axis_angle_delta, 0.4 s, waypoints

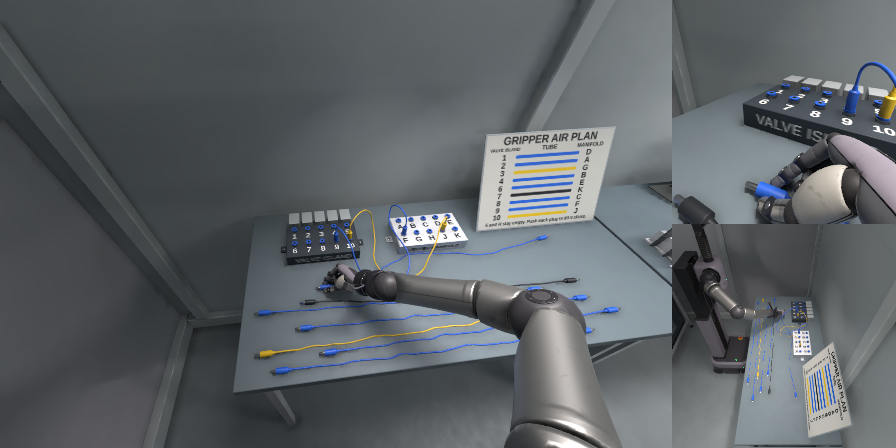R 537 -26 12, -5 71 -71, 100 8 0, 4, tips 13 27 105, 13 51 106, 5 36 62, -8 33 56. Base. Camera 131 -11 677, 69 -7 -72, -11 -99 0

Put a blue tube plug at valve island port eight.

position: 0.0 -0.1 0.7; rotation: -0.80 -0.60 -0.01 0.6; gripper: 0.0; thumb: 0.1 1.3 -0.4; index: 0.2 -1.2 -0.5; middle: 0.0 0.0 -0.3; ring: 0.0 0.0 -0.3
